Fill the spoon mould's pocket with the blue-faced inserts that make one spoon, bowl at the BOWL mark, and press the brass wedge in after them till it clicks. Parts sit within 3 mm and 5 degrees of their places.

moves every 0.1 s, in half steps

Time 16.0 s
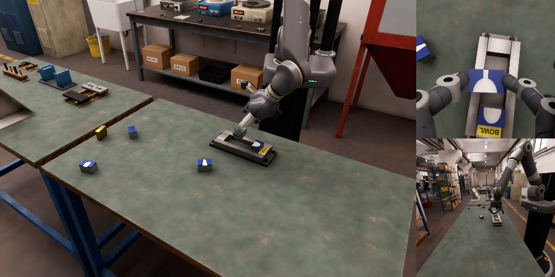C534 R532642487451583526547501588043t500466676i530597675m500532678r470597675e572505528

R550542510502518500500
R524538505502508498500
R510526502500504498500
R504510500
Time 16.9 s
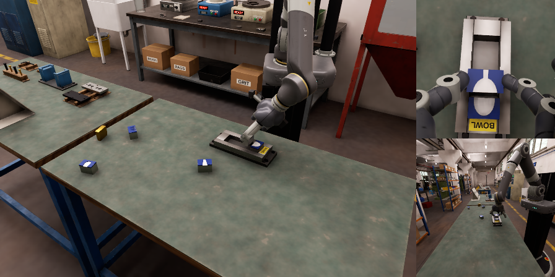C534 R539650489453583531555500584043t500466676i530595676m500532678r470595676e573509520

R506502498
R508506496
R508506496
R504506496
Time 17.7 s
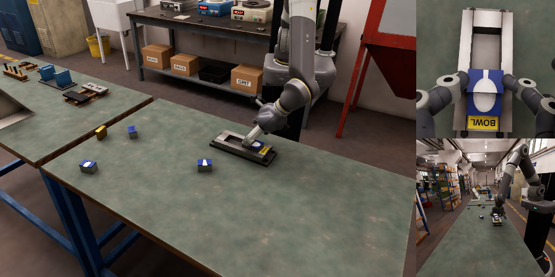C534 R541654487453583530555500584043t500466676i530595676m500532678r470595676e573512517

R502516498
R502514498
R502508500
hold
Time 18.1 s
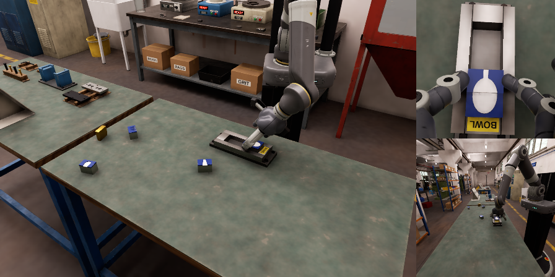C534 R541657487453583531555500584043t500466676i530595676m500532678r470595676e573514514

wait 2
R502500500t500513497m500480495
R502498500t500501500m500499500
Rt500498500m500501500
R502496500t500497500m500502500
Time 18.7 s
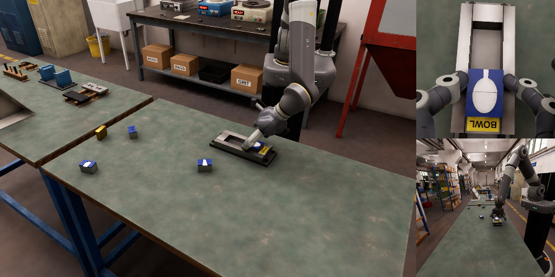C534 R541657487453583530555500584047t500464676i530595676m500534679r470595676e573514514

R500486500t500497499m500503499
R496472500t500493499i500508496m500508499r500508496
R486450493500496500500t500487500i500517491m500514500r500517491
R473434483500488500500i500519489r500519489
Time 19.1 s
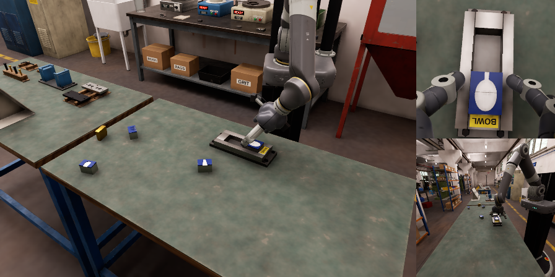C534 R540651486453583530554500584061t500457675i530603673m500542678r470603673e573510519

R453438472500466500500i500516489m500507500r500516489
R436454465500444500500i500511492r500512491
R432472463498434500500i500510492r500510492
R437484467496430500500
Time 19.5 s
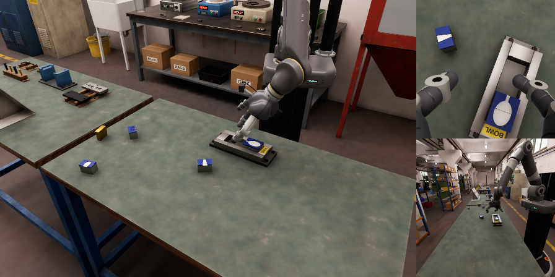C534 R527640479446583510519500598075t500450676i530621661m500549678r470621660e572503530

R441492470496428500500r500503497
R447496474498430500500i500502498
R455500480498436500500i500501499r500501499
R463500484496442500500e477492533
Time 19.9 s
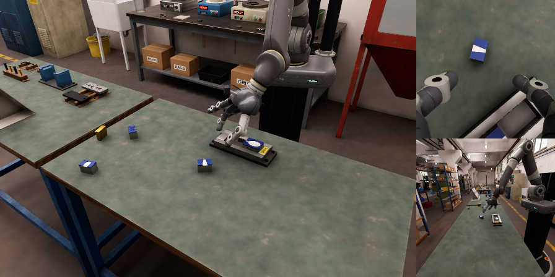C534 R515639472448583481467501594076t500450676i530623658m500549678r470624658e568500538

R470500489496450500500i500502498e471496531
R474500491498456502500e465500531
R478500491498458502500e461502530
R480502493498462500500e459504530
